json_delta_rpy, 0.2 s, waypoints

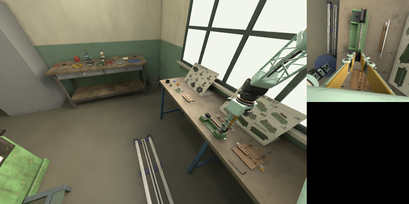R 737 17 108, -1 1 -100, 74 -68 -1, 21. Base. Camera 55 252 728, 68 38 -63, 49 -87 0

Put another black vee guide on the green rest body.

{"arm": {"position": {"x": 0.0, "y": 0.0, "z": -2.0}, "rotation": {"roll": -0.4, "pitch": -0.2, "yaw": 0.5}, "grip": 0.00}, "base": {"forward": 0.1, "left": -0.1, "turn_left": 0.0}}
